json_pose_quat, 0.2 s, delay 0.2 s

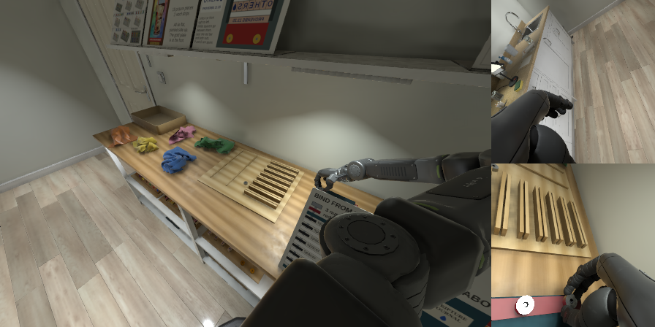R 189 -663 66, -1 0 -100, 92 -38 0, 12, tips 15 33 124, 23 60 124, 6 62 125, -10 40 60, -21 40 55. L 276 380 344, 0 0 -100, -87 -50 0, 96, tips 15 12 123, 21 -106 124, 4 -106 125, -13 -107 122, -28 -104 102. Base. Head -43 39. Camera 51 -60 622, 57 -53 -62, -68 -73 0
{"right": {"position": [0.189, -0.663, 0.066], "rotation": [0.000, -0.831, -0.556, 0.003], "gripper": 0.012, "thumb": [0.015, 0.033, 0.124], "index": [0.023, 0.060, 0.124], "middle": [0.006, 0.062, 0.125], "ring": [-0.010, 0.040, 0.060], "little": [-0.021, 0.040, 0.055]}, "left": {"position": [0.276, 0.380, 0.344], "rotation": [0.002, -0.866, 0.500, 0.000], "gripper": 0.096, "thumb": [0.015, 0.012, 0.123], "index": [0.021, -0.106, 0.124], "middle": [0.004, -0.106, 0.125], "ring": [-0.013, -0.107, 0.122], "little": [-0.028, -0.104, 0.102]}, "base": [0.000, 0.000, 0.000], "head": [-0.753, 0.673]}

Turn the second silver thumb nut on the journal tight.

{"right": {"position": [0.189, -0.662, 0.067], "rotation": [-0.001, -0.845, -0.535, 0.001], "gripper": 0.015, "thumb": [0.014, 0.032, 0.124], "index": [0.023, 0.062, 0.125], "middle": [0.005, 0.063, 0.125]}, "left": {"position": [0.275, 0.380, 0.344], "rotation": [0.001, -0.866, 0.500, -0.001]}, "head": [-0.751, 0.672]}
